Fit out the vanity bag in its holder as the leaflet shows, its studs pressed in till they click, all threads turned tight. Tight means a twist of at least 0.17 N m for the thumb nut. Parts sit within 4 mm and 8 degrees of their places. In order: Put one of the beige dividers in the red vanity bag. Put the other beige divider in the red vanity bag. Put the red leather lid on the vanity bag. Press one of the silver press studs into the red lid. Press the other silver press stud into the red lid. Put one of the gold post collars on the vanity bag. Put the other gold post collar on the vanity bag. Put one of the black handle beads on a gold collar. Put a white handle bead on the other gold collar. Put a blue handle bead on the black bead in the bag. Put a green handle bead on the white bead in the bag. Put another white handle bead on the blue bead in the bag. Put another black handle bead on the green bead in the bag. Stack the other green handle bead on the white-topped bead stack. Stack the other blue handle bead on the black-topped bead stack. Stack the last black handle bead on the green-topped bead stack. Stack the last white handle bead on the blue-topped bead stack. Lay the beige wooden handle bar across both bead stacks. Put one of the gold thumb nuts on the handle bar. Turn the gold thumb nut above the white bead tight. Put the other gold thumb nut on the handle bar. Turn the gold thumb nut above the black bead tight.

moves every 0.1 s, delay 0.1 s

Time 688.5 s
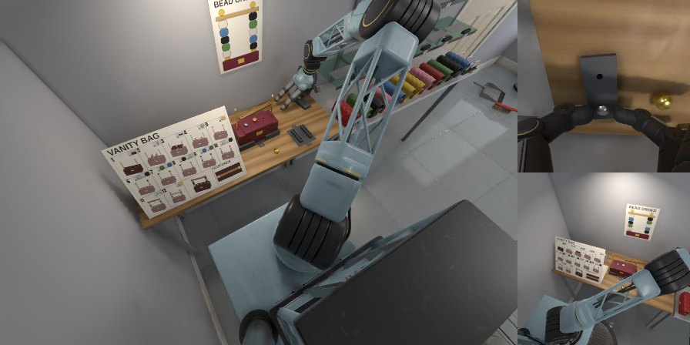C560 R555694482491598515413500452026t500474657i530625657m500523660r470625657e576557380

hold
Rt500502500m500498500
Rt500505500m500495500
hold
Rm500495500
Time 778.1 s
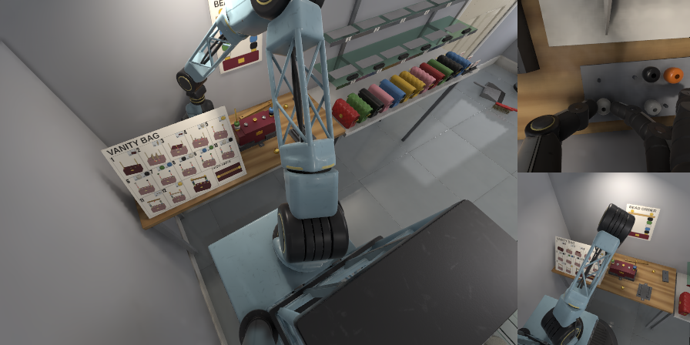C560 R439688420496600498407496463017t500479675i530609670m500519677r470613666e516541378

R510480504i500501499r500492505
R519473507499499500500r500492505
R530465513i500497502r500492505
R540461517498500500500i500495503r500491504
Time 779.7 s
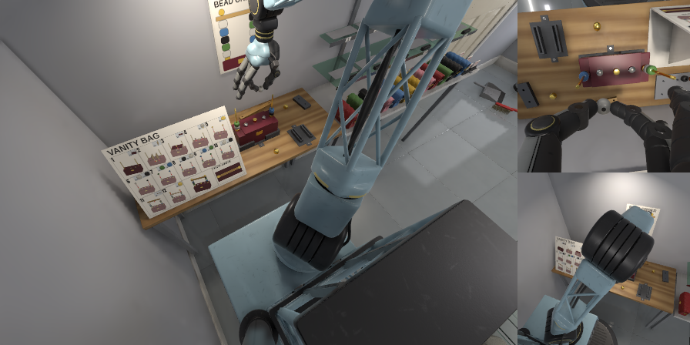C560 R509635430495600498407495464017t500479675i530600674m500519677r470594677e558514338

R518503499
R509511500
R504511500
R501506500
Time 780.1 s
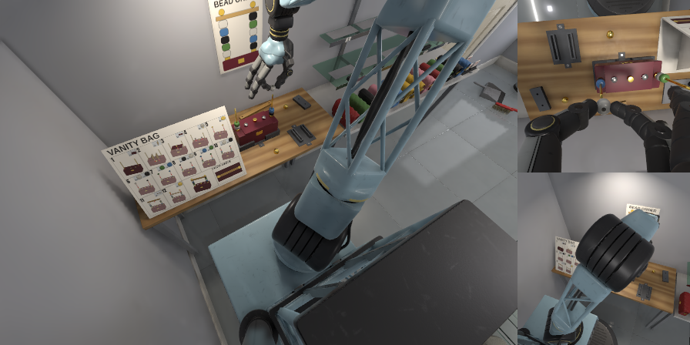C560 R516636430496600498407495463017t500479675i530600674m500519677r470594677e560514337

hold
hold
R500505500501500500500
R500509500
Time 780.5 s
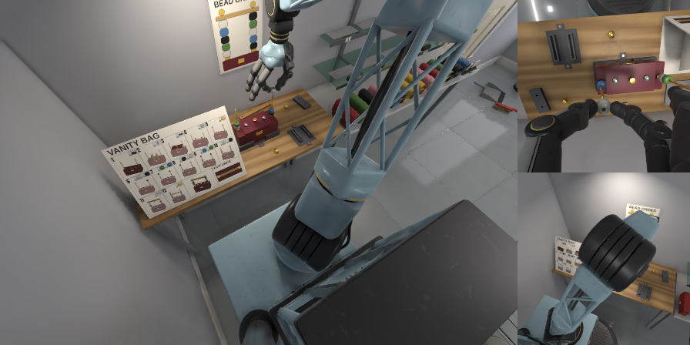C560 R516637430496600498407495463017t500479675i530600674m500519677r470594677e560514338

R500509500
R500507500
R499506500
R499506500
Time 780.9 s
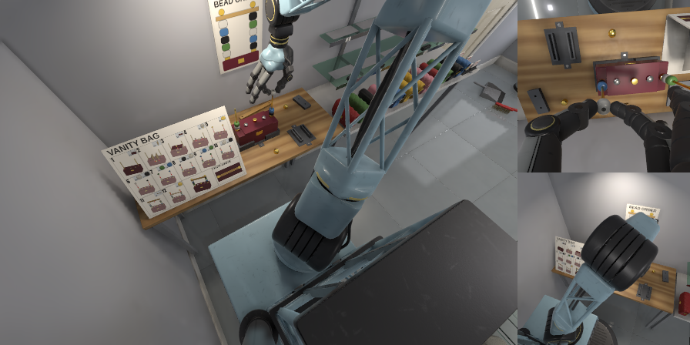C560 R516641430496600499407496463017t500479675i530600674m500519677r470594677e560515339

hold
hold
R500500499
hold
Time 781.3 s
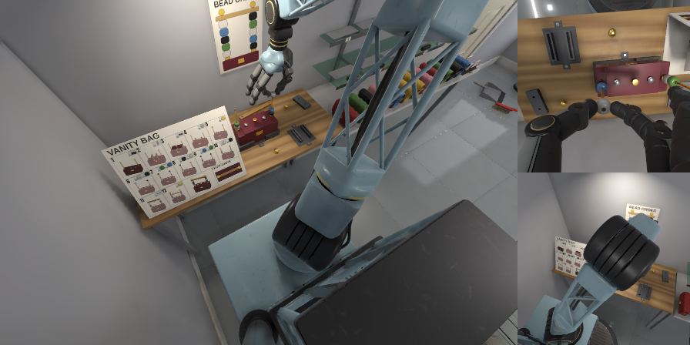C560 R516642430496600499407496463017t500479675i530600674m500519677r470594677e560515340

R500502500
R500511500
R500521500
R500529500
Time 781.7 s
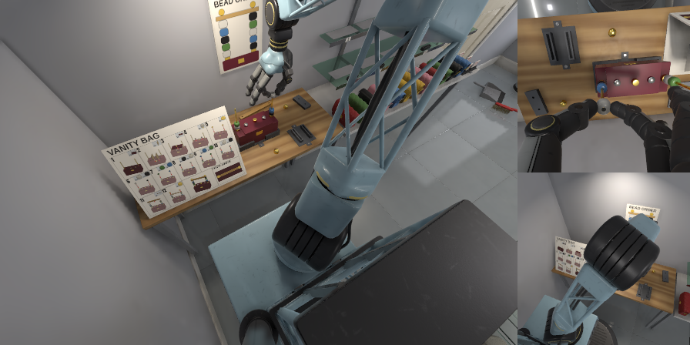C560 R516645430496600499407496463017t500479675i530600674m500519677r470594677e561517342

R500531500
R500527500
R500521500
R500511500
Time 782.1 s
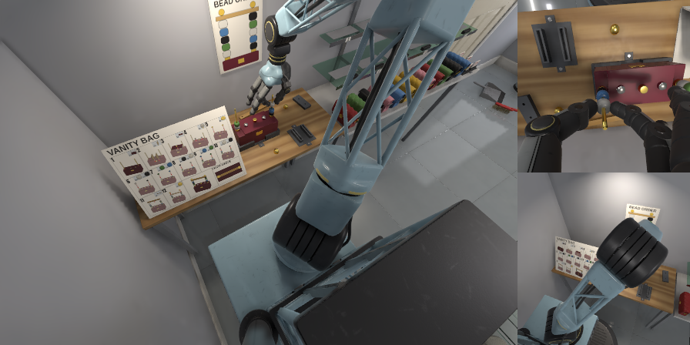C560 R516657430496600498407495463017t500479675i530600674m500519677r470594677e562521348

hold
hold
Rt500510497i500499500m500485495
R500499500t500503499m500495498
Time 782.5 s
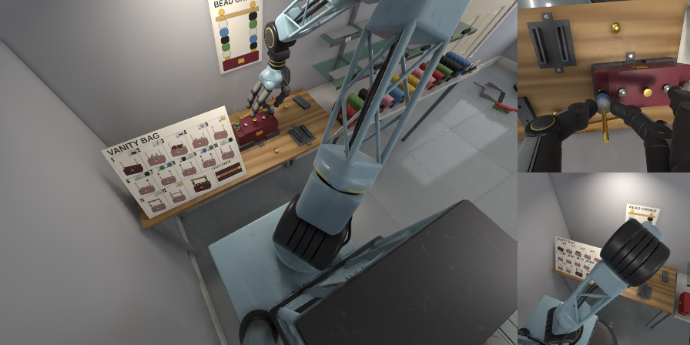C560 R516659430496600499407496463017t500479675i530600674m500519677r470594677e562521349

R500498500t500499500i500501500m500501500
Ri500501500
R500498500t500499500
R500497499t500499500m500500499
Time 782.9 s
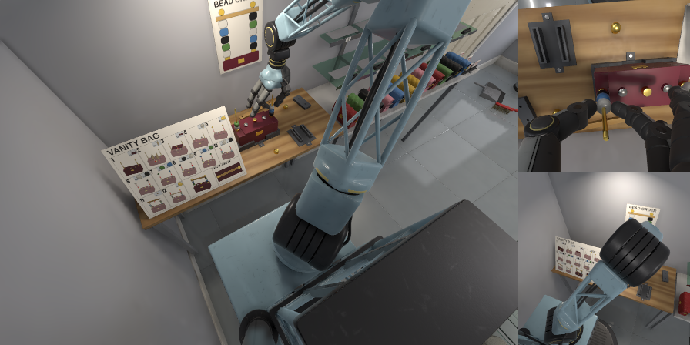C560 R516658430496600499407496463020t500477675i530601674m500521677r470594677e562521348

R500491499t500497500m500502500e502498495
R500486498t500493500i500508495m500506500r500510495
R500485494500501499500i500513492m500506501r500519490
R499486488499502499500i500514491r500523486
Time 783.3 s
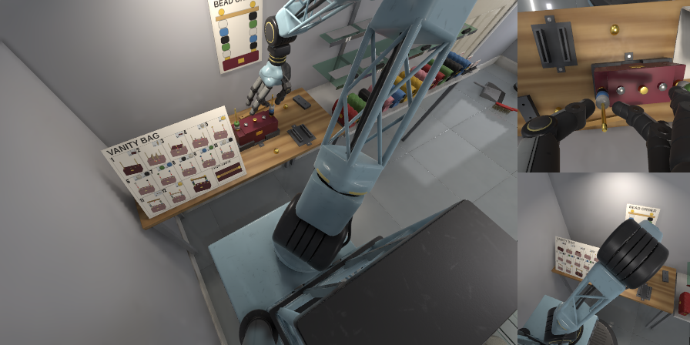C560 R516654429496600499407496464030t500472675i530607671m500525677r470603673e561519345

R494489481498503498500i500513491
R489491478497504497500i500509493r500511492
R477494478497503497500i500508493r500508493
R468496483497502497500i500507494r500506495
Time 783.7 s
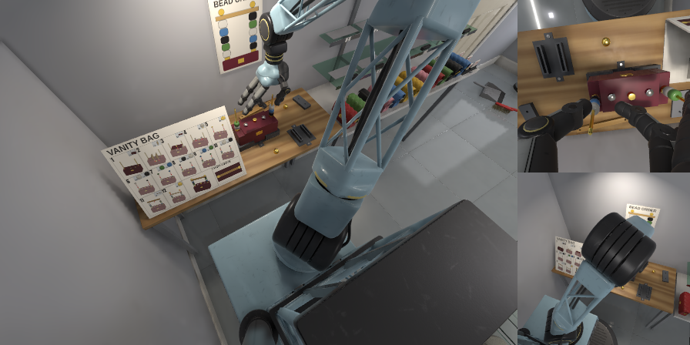C560 R513650422499600496405498468033t500470675i530619662m500527678r470620661e558515341

R462498488496500497500
R459499495497498497500r500502498
R460500503497497498500
R461501509497496498500
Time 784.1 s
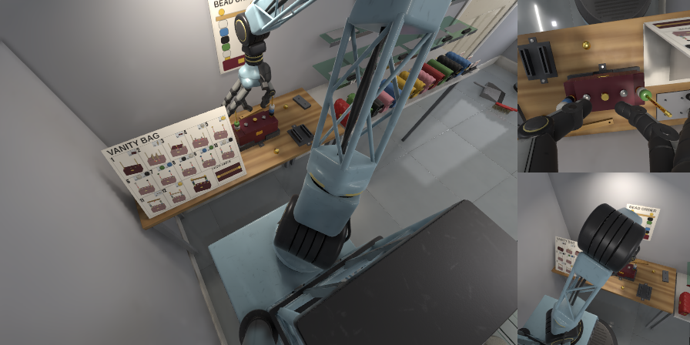C560 R495649418504600492406501467034t500470675i530625657m500527678r470624657e548516346

R461504510498493499500e489516530
R457507506499488499500
R451512498499482500500
R443516492499476500500
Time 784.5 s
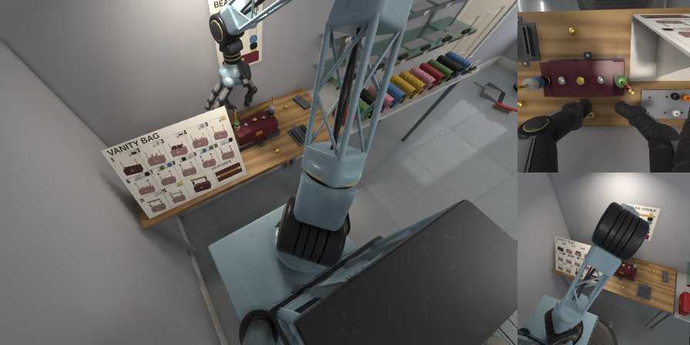C560 R479651420507599490411502455034t500470675i530625657m500527678r470624657e544521355

R440519488499473500500
R440520485499472500500
R442522483500473500500e468524526
R444524482500474499500
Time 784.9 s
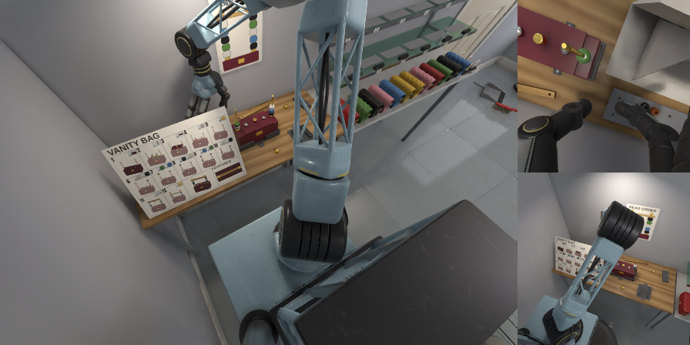C560 R455659415511599491435501424034t500470675i530625657m500527678r470625657e532530367

R448528478499476499500
R452532476499478499500
R462535476499483499500
R472535479499488500500
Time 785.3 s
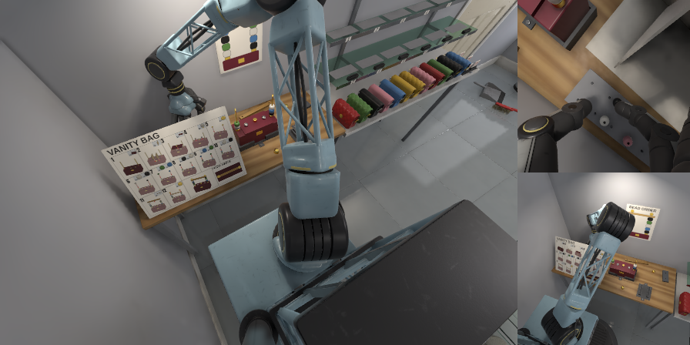C560 R432674405517598495466501406034t500470675i530625657m500527678r470625657e513543378

R484530487500493500500e484518512
R494523494500497500500e492514509
R499512498500499501500
R500504499
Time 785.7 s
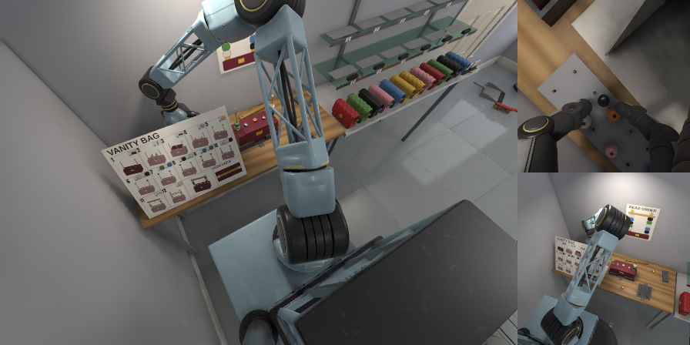C560 R428684401517598495473500404034t500470675i530625657m500527678r470625657e508549382

hold
hold
R500509500
R500517500
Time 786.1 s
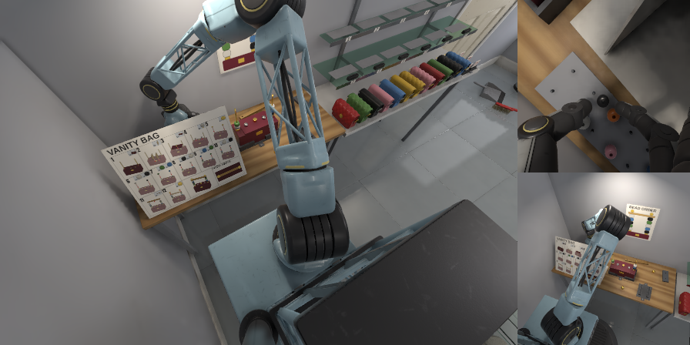C560 R427685401516599495473500404034t500470675i530625657m500527678r470625657e507549382

R500519501
R500514501
R501508500
hold
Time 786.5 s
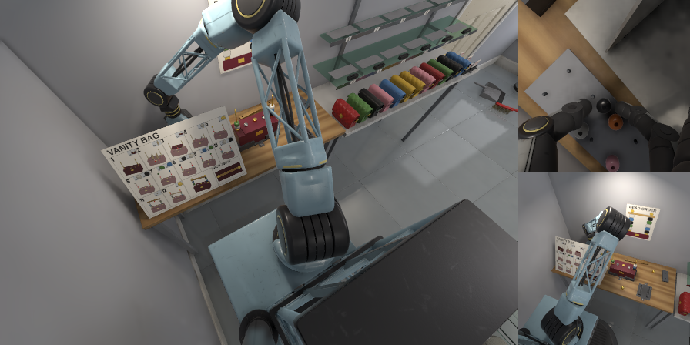C560 R428691401517598495473500404034t500470675i530625657m500527678r470625657e506553384

hold
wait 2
Rt500501500m500499500
Rt500504500m500495500
hold
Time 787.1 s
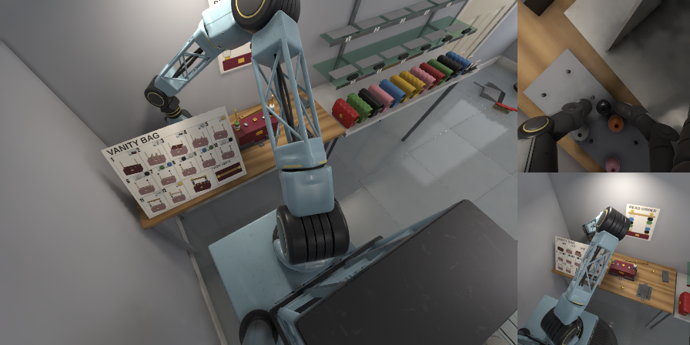C560 R428691401517599495473500404033t500470675i530625657m500527678r470625657e506552384

Rt500504500m500495500
Rt500504500m500495500
Rt500504500m500495500
Rt500504500m500495500
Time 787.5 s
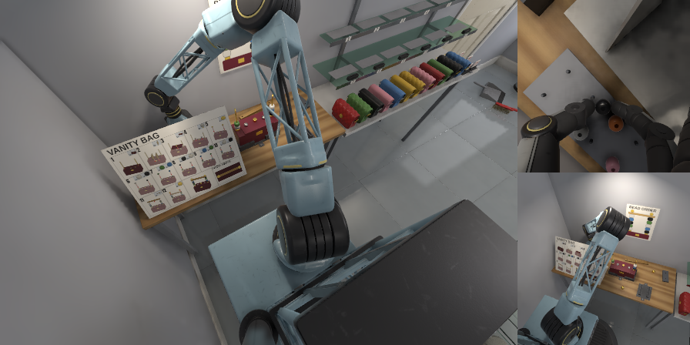C560 R428691401516599495473500404022t500475675i530625657m500520678r470625657e506552384

Rt500501500m500496499
Rt500506498i500497503m500488496r500495504
Rt500511496i500493506m500481492r500493506
R500499500t500513495i500491508m500479491r500493506
R500493500t500515495i500492506m500479491r500492506
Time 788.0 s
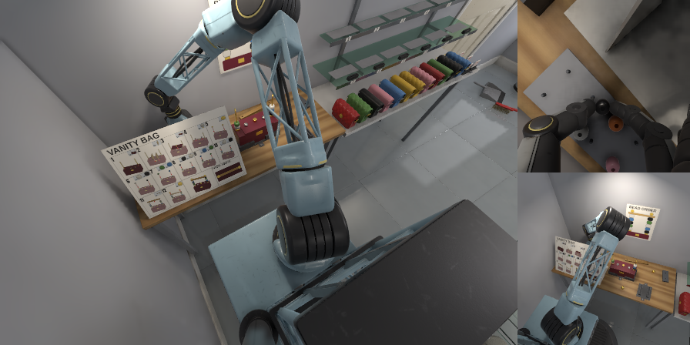C560 R428691401516599495473500404019t500476676i530622659m500518678r470621660e506552384

R500485500500501500500i500492506r500492506
R501481501i500493505r500492506
R504479503500503500500i500497502r500492505
R510470509500507500500r500492505
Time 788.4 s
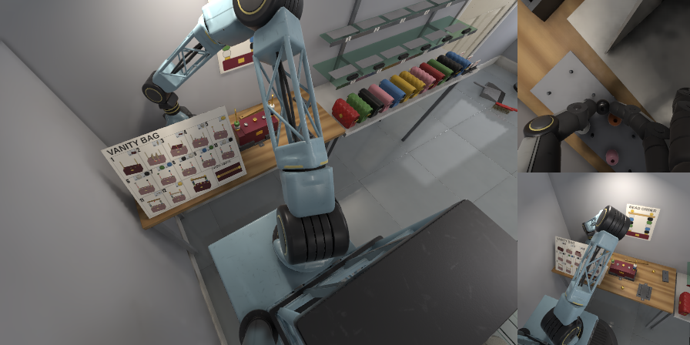C560 R428685402516599495472500404018t500477675i530608670m500518678r470611668e508548382

R516460513500511501500i500501499r500492505e524479489
R523454515500516501500r500492505
R530454514500521501500r500492504
R536454511500526501500
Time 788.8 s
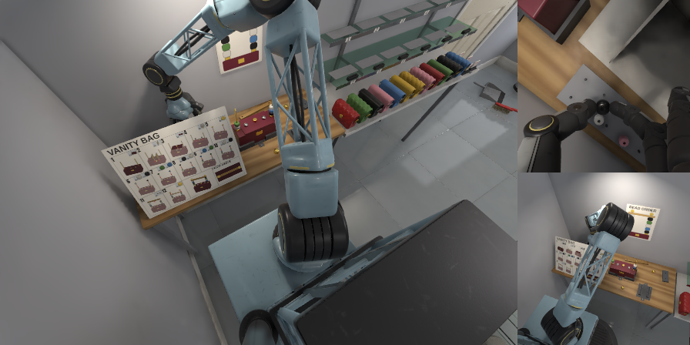C560 R435669407514599493454500411018t500477675i530603673m500518678r470602673e519538374

R542455508500530500500
R546456506500532500500r500497501
R547457505500532500500
R548458503499532499500e527473462
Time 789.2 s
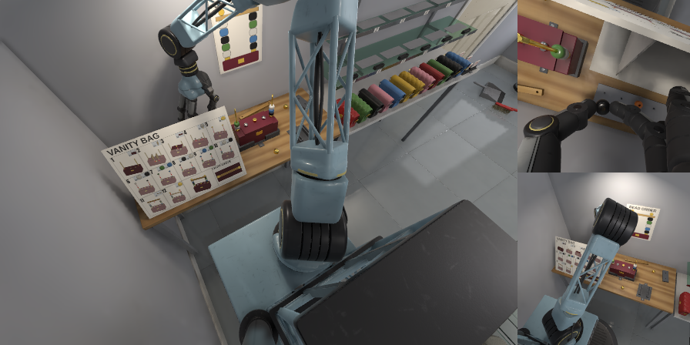C560 R451652410509599489425500434018t500477675i530603674m500518678r470597675e529527363

R546462503498531499500
R541471501498526499500
R535479499498521499500
R526490497498515499500
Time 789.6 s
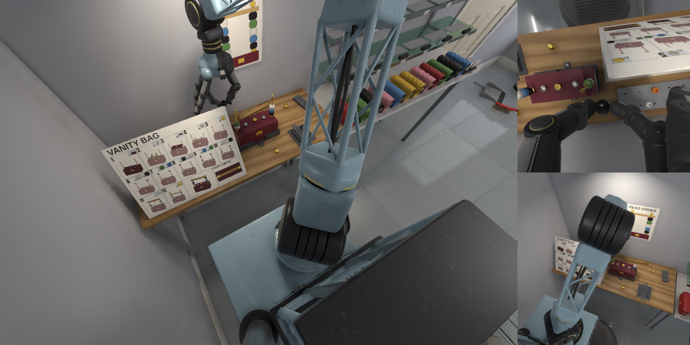C560 R471635411503599485403499476017t500477675i530603674m500518678r470595676e540514344

R518500498498509499500
R511509498499505499500
R505512499
R501509499
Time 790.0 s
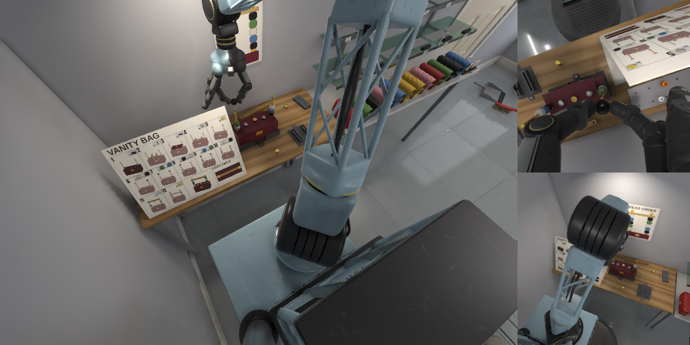C560 R478636410502598483401500489017t500477675i530603674m500518678r470595676e541513342

hold
hold
hold
R499503500
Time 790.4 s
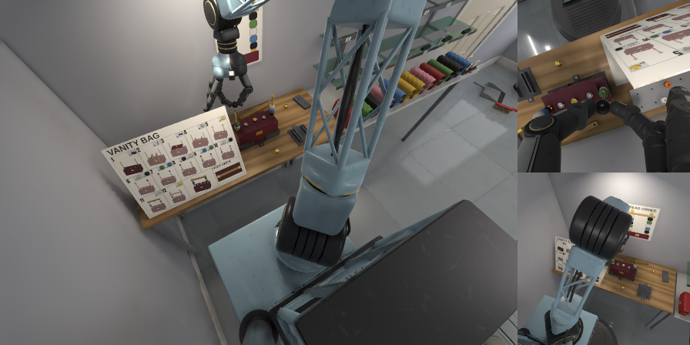C560 R478637409502598483401500489017t500477675i530603674m500518678r470595676e541514343

R499507500
R499508500
R500507500
R500506500
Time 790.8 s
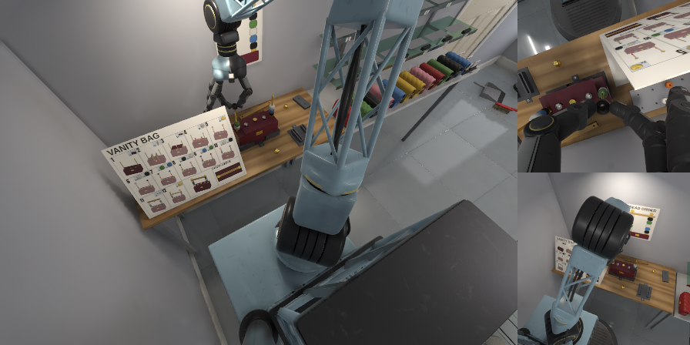C560 R478640409502598483401500489017t500477675i530603674m500518678r470595676e541514345

R500506500
R500504500
hold
hold
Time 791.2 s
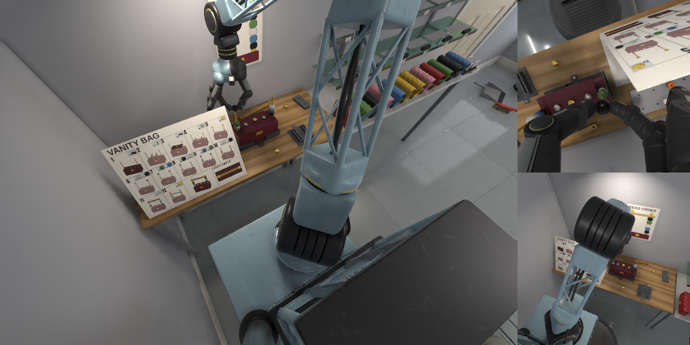C560 R478642409502598483401500489017t500477675i530603674m500518678r470595676e541515345

R500511500
R500523500
R500531500
R500531500
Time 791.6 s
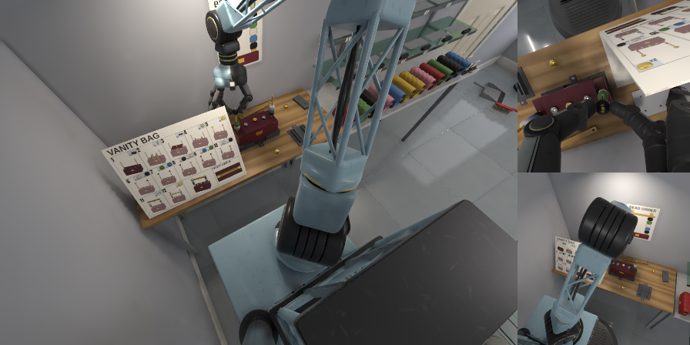C560 R478650409502598482401500489017t500477675i530603674m500518678r470595676e541518350

R500527500
R500520500
R500510499
R500503500
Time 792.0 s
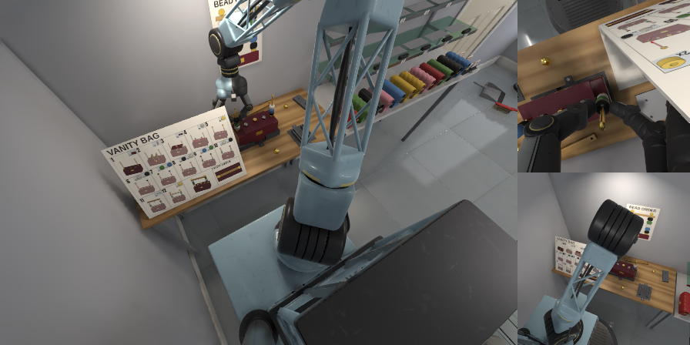C560 R478659409502598482401500489017t500477675i530603674m500518678r470595676e540521355

hold
hold
Rt500507498i500503498m500489496
R500499500t500501500i500501500m500499500
R500498500t500499500m500501500
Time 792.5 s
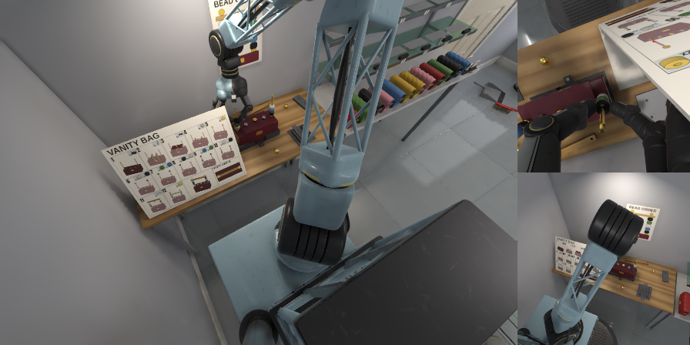C560 R478659410502598483401500489019t500477676i530602674m500519678r470595676e540521355

hold
R500498500t500499499m500500499
R500497500t500499500m500501500r500502499
R500492500t500495500i500504497m500506500r500507497
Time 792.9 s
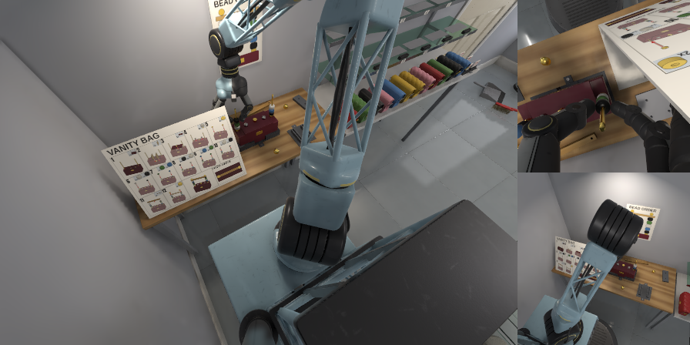C560 R478658410502598483401500489022t500475675i530603673m500520678r470595676e540520355

R500487501500499500500t500492500i500513491m500509500r500518490
R500486504500498501500t500494500i500517488m500506500r500520488
R498489508500497501500t500498500i500514490r500518488e505502502
R493492512500494502500i500510492r500513490
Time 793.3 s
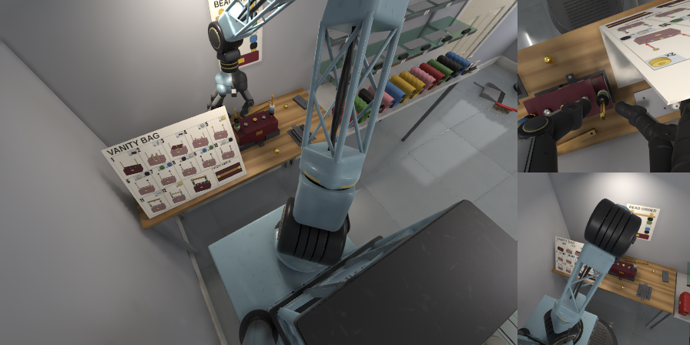C560 R478653411502599483401499487035t500469676i530616664m500528678r470613666e541519352

R488495514500491502500i500506495r500509493
R478499509501488503500
R467502503502485504500i500502498
R455505494502481505500r500501499
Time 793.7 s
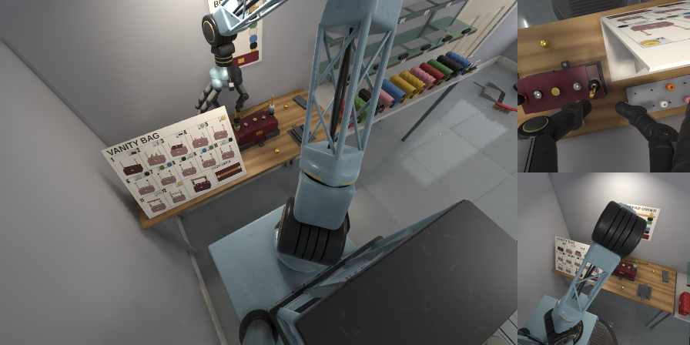C560 R468652415500599484405495470035t500470676i530623659m500528678r470624658e540523358

R446507488503479506500i500502498
R441508483503479506500i500503497
R440508482503479506500
R440508481503479506500e478515518
